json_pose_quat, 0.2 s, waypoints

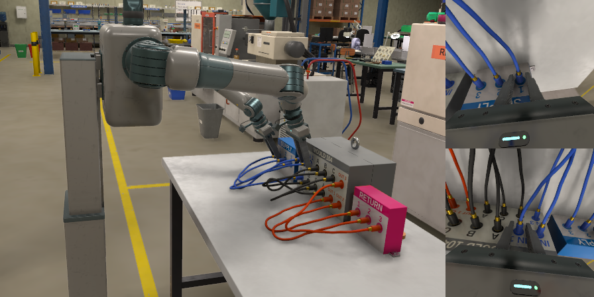R 735 93 988, 34 0 -94, -1 100 0, 32. L 736 383 934, 50 0 -86, -1 100 0, 32. Base. Camera -98 -1466 1544, 28 92 -28, 96 -29 3
{"right": {"position": [0.735, 0.093, 0.988], "rotation": [0.172, -0.003, 0.985, -0.001], "gripper": 0.032}, "left": {"position": [0.736, 0.383, 0.934], "rotation": [0.260, -0.002, 0.966, 0.002], "gripper": 0.032}, "base": [0.000, 0.000, 0.000]}

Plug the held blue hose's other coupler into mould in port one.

{"right": {"position": [0.733, 0.088, 1.009], "gripper": 0.035}, "left": {"position": [0.730, 0.382, 0.955], "rotation": [0.251, 0.010, 0.968, -0.002], "gripper": 0.038}}
